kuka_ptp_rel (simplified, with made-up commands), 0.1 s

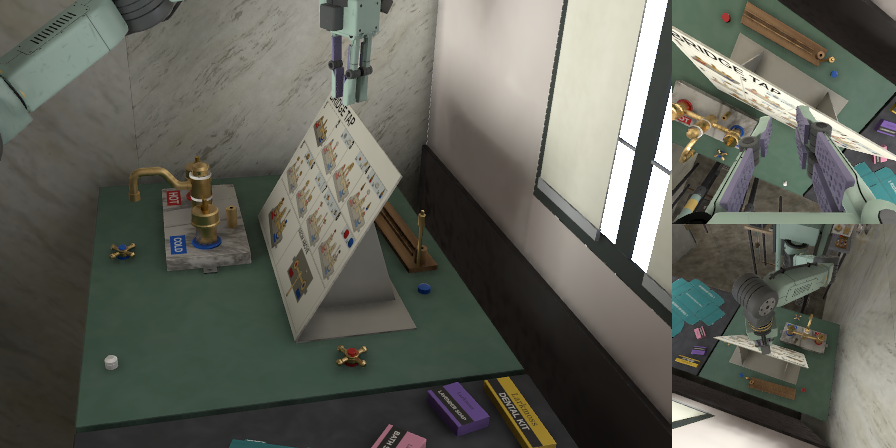R joints -37 117 84 62 -112 -107 122, 812 26 1075, -1 0 -100, 48 -88 0, 27. Torso joints 620. Base. Camera 503 -1125 1456, 22 86 -46, 97 -24 2

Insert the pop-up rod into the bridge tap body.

PTP_REL {A1 4.93, A2 -0.87, A3 1.85, A4 -7.34, A5 1.97, A6 -0.56, A7 3.09}
SET_torso({t1 0.8})
